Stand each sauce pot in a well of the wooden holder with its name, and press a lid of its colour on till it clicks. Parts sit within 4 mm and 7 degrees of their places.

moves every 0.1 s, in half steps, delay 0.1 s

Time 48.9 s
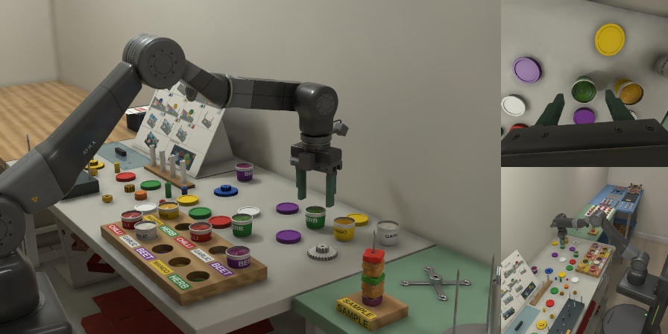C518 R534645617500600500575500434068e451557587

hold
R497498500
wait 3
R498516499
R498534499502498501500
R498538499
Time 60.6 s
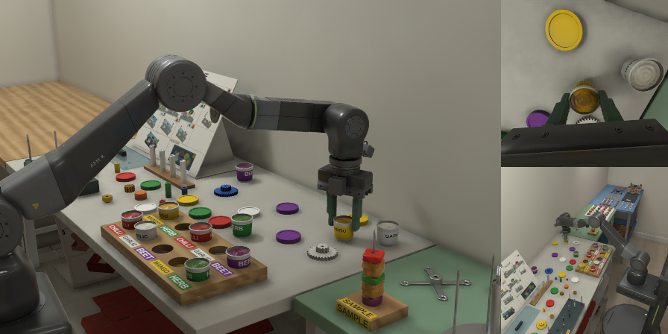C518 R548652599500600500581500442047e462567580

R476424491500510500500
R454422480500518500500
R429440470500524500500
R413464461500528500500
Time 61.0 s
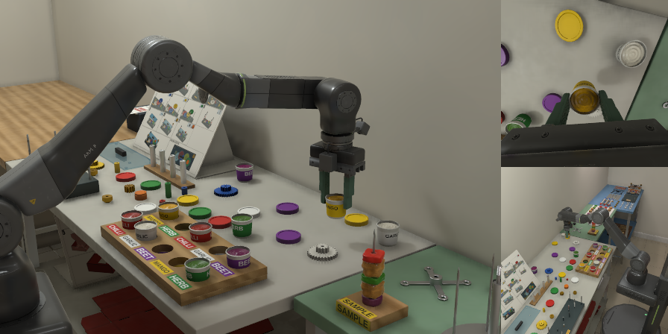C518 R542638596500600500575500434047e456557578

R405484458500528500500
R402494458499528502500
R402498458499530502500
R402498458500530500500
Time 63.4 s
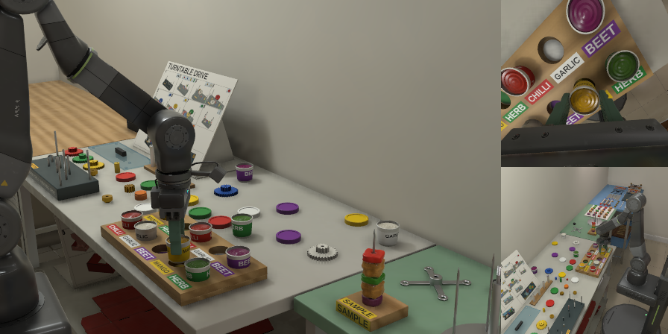C518 R461647561500600500498500400047e401517554

R498520499
R498512499
hold
hold
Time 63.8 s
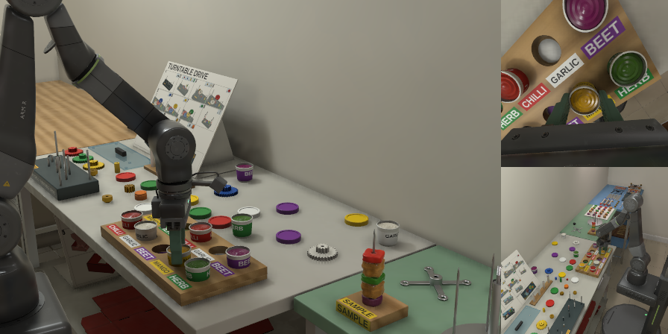C518 R461651560500600500498500400047e406518556

hold
R500500500500500500521
hold
hold
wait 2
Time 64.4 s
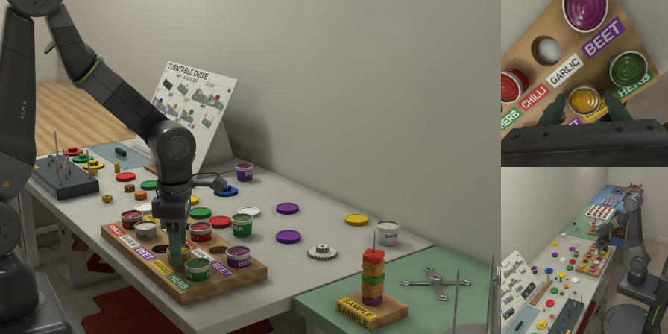C518 R462651560500600500498500400068e406519556

hold
R497488500
R499468502
R516456506
R548456514500500497500
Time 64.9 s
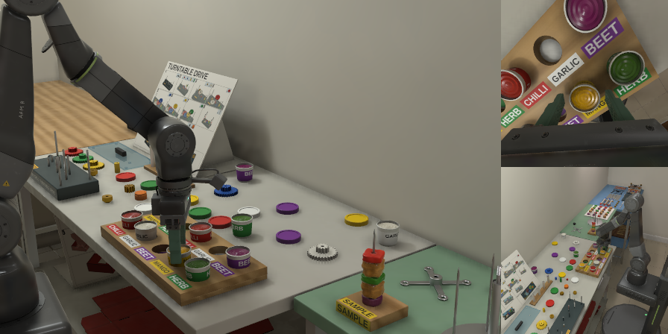C518 R462648561500600500498500400068e403518555

R580466522499498494500
R595482527499498494500
R601494529499498494500
R601500529499498494500
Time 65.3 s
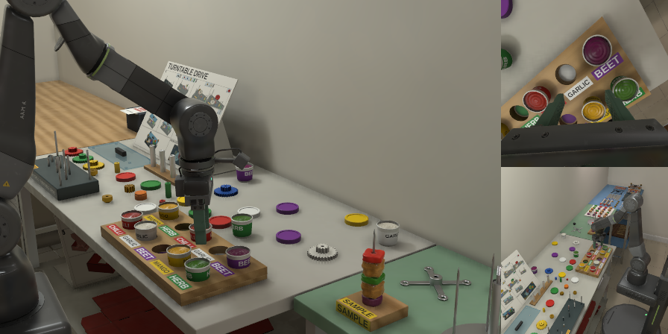C518 R476641565503600500499500400068e408519556

R599500531501498493500
R599500531
R599498531501500493500
R601498529501498493500
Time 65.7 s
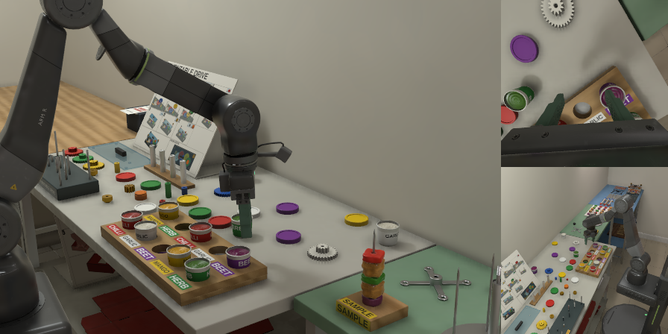C518 R498641571506600500500500400068e422526561

R598498529501498493500
R598498529501498493500
R598498529501498493500
R601498529501498493500
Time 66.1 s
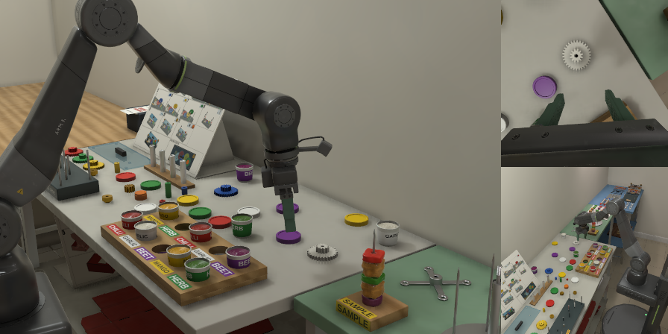C518 R520641578510599500501500400068e436534566

R601498529501500493500
R599498528501500493500
R598498529499498494500
R598498529499498494500
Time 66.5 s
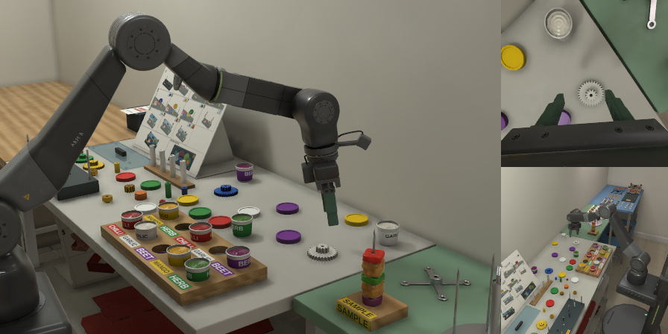C518 R542641584515599500502500400068e449547570

R598500529501498493500
R596502528501498493500
R580508525501498493500
R557518519
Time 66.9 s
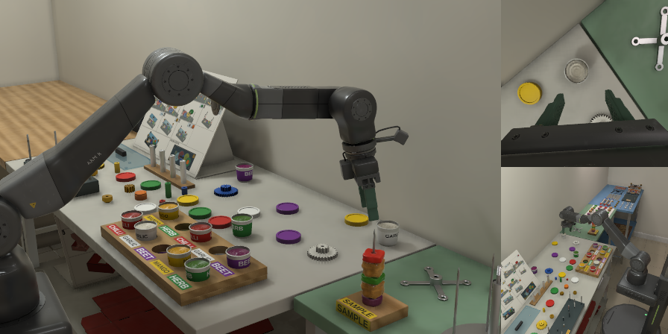C518 R563641590518598500504500400068e463565575

R532514508501500496500
R513506503
hold
hold
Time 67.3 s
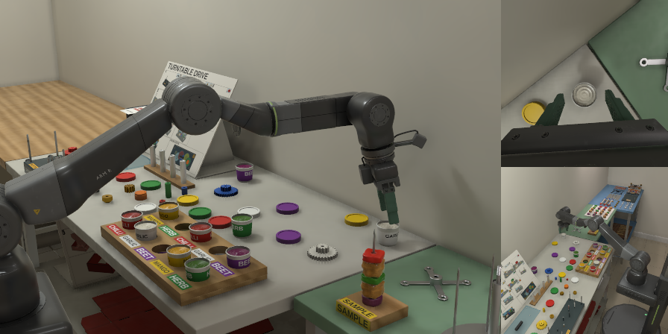C518 R572644593520598501504500400068e469577577

hold
R497518500
R497534500500500497500
R497540500
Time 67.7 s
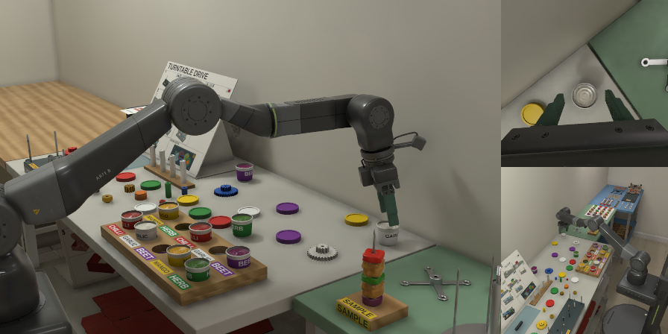C518 R572647593521598501504500400068e469578577

R497530500
R497520500
R497512500
hold
